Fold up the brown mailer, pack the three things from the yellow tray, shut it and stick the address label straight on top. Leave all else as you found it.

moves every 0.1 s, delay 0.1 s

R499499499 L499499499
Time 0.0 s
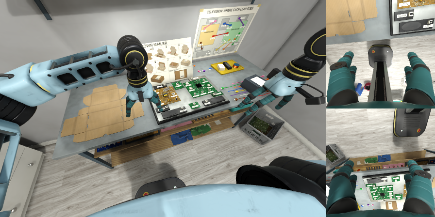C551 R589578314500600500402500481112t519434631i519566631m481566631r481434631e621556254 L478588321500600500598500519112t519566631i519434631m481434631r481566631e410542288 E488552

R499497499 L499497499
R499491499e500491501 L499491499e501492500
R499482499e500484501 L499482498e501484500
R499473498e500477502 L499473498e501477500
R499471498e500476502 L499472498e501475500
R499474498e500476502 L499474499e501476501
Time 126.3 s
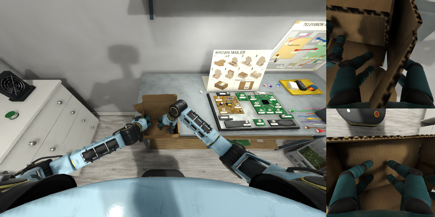C555 R500661325470596501404470499031t519476631i519523631m481523631r481476631e566611267 L469651333511569572401516500034t519527631i519476631m481476631r481528631e398603255 E500556

Rr500494502 Lt500493499
Rt500493501r500495502 L503520499t500492498r500492499
Rt500494501 Lt500491498r500490499
Lt500490498r500488499
Rr500496502 L505518498r500487498
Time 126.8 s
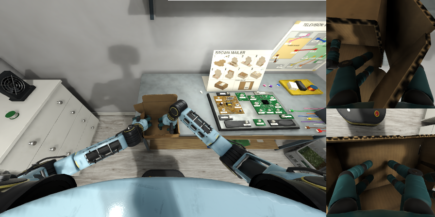C555 R500660326471596502404471499031t519475631i519523631m481523631r481476631e567611268 L468651333507568573401510501035t519527631i519476631m481476631r481531632e399604256 E500556

Rt500495501 Lt499489498r500485498
Lr500484498
L505518498506498496500t499488498r500483497
Rr500497502 L504520498506498500500r500482497
Rt500496501 L502522498506499503500t499487497r500481496
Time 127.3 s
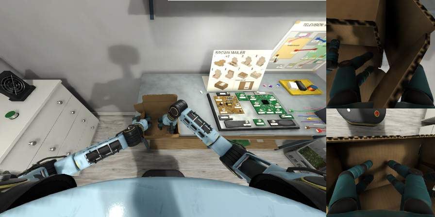C555 R501661326471596502404471499031t519476631i519523631m481523631r481476631e567611268 L468651333506568573400508500034t519526631i519476631m481476631r481530632e400605256 E500556

L501523498507499506500r500479496
L501523498507499506500
Lt500488497r500477495
Rr500498502 Lr500475494
Lr500474494
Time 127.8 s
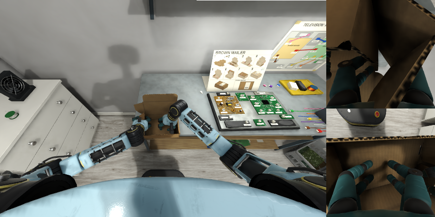C555 R501661325471596501404471500031t519475631i519523631m481523631r481476631e567611267 L466654333498569572400498500031t518523631i519476631m481476631r481531632e402606256 E500556

Rt499497502 Lr500473493
R502501501500500500500 L502500501500500500500t500490498r500472493
Rt499498501 L502500501r500471492
Rr500499501 Lr500471492
Rt500499500 Lt500496499
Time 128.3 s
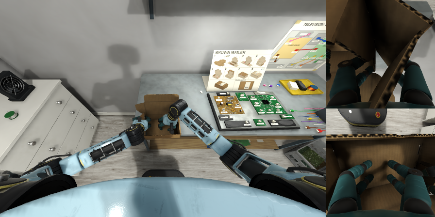C555 R501660325472596500404472500032t518474632i519523631m481523631r481475632e566611267 L466653332498571570400497500026t519518630i519476631m481476631r481523631e401606256 E500556

Rt500500501 Lt500498499r500477492
Rt500501500r500500499 Lt500500499
Lt500502499i500500501m500501499r500481492
R499504500t500502499r500501499 Lt500516500i500487500m500488499r500494496
R500505500r500501499 L501503499t500519501i500485500m500486499r500498497
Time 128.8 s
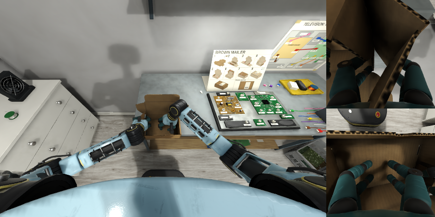C555 R501660325472596500404472500031t518475632i519523631m481523631r481476632e566611267 L466653332498571571400497500034t519522630i519472632m481472631r481521631e401606256 E500556

R500506500t500502500 L501502499i500488499r500500497
R500507500r500501500 L501500498i500496499m500496500r500502498
R499507499 L501497497r500504499
L501494495i500501500m500501500r500506500
L501492494r500510502
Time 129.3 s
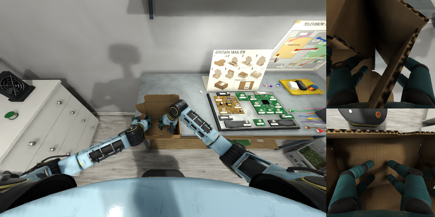C555 R501661325472596500404472500028t519479631i519523631m481523631r481479631e566611267 L466652332499570571400498501059t519537631i519462631m481462631r481526629e400605255 E500556

Rt500498501r500497501 L501490494r500510502
Rt500497501 L501489494r500508502
Rt500496501r500495501 L501489494
L500492495
Rt500495502r500494501
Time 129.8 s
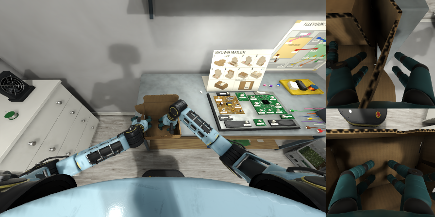C555 R501661325472596500404472500028t519479630i519523631m481523631r481480630e566611267 L467648330499569572400498500059t519537631i519462631m481462631r481536631e400605255 E500556

Lr500501500
Rt500494502r500494502
Rr500494502 L500500500
Rt499494502r500493502
R500506500t499494502
Rt499494502
Rt499493502r500493502 L501500501
hold
Rr500492502
L500501501
Rt499492502
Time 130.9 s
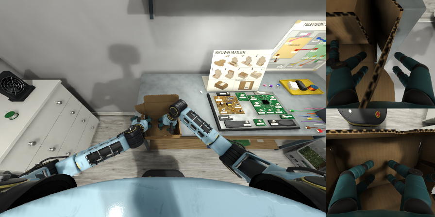C555 R501661325472596500404472500029t519478631i519523631m481523631r481478631e566611267 L467648330499569572400498500059t519537631i519462631m481462631r481537631e400605255 E500556

Rr500492502
hold
Rr500491502
L501495500t500489500i500511500m500511500r500489500
L501485499t500488500i500512500m500512500r500488500
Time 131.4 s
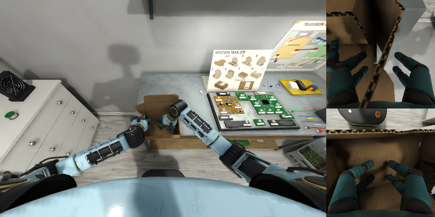C555 R501661325472596500404472500029t519478631i519523631m481523631r481478631e566611267 L467647330499569572400498500054t519535631i519464631m481464631r481535631e400605255 E500556

Rt499492503 L500474497t500489500i500512500m500512500r500489500
Rt499491503 L498467496t500497499i500506499m500506499r500494499
Rr500491502 L494464496t500492498i500513497m500513497r500487497
L489464496t500486496i500521493m500521494r500478493
Rt499491502 L483470496498500496500t500485496i500521493m500521493r500479492
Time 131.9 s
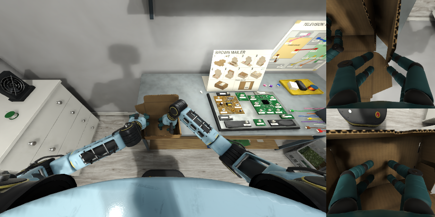C555 R500661325472596500404472500029t519478632i519523631m481523631r481477631e566611267 L465635328499569572400498500019t519519629i519484628m481484628r481516629e397603256 E500556

L478480497495501488500t500505502i500492502m500492502r500509502
L474491499492502480500i500485505m500485505r500516505
L471501500490503474500
L471507501489503471500
Rt499491501 L471511501488503470500
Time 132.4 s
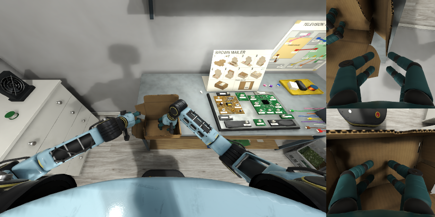C555 R501661325472596500404472500029t519477632i519523631m481523631r481477631e566611268 L455632327519574564403524502030t519524631i519477631m481477631r481523631e381587250 E500556

L470512502488503470500
Rt499491501r500492501 L470513502488504470500
L473510503490502474500
L480505505494500483500
L488501505498499491500
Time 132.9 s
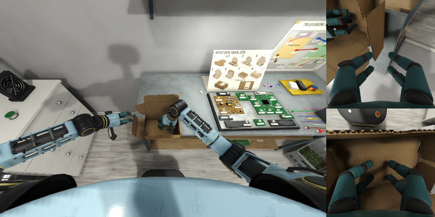C555 R501661325472596501404472500030t518477631i519523631m481523631r481476631e566611267 L445636327549571551418557499031t519524631i519476631m481476631r481524631e372567247 E500556

hold
hold
Rr500493502
hold
hold
L502500500e501504498
